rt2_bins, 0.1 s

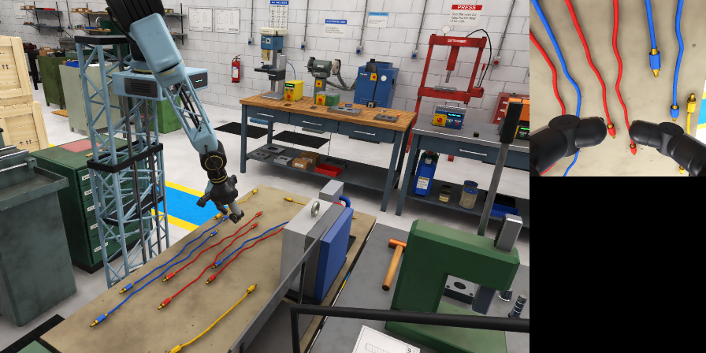R 458 -154 105, 5 34 -94, -90 42 10, 20, tips 0 -23 158, 30 125 157, 0 21 160, -30 125 157. Base. Camera 925 -1160 746, -29 87 -40, 94 34 5

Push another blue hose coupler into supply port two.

0 115 120 126 128 126 142 222 128 128 128 128 128 128 128 128 128 128 128 128 128 128 128
